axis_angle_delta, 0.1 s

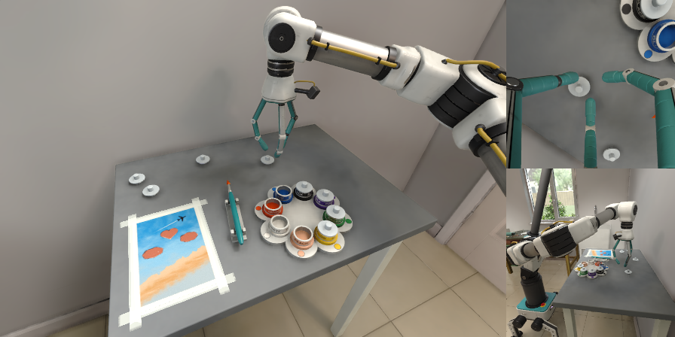R 740 -103 67, -1 0 -100, -27 96 1, 38, tips 0 -25 199, 22 12 199, -22 12 200. Base. Camera 244 174 441, 72 -31 -62, -39 -92 1

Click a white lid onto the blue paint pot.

position: 3.2 0.3 -2.5; rotation: -0.12 -0.99 -0.02 0.7; gripper: 3.8; thumb: 0.0 0.0 0.0; index: -0.1 0.0 0.0; middle: -0.1 0.0 0.0
base: 0.0 0.0 0.0
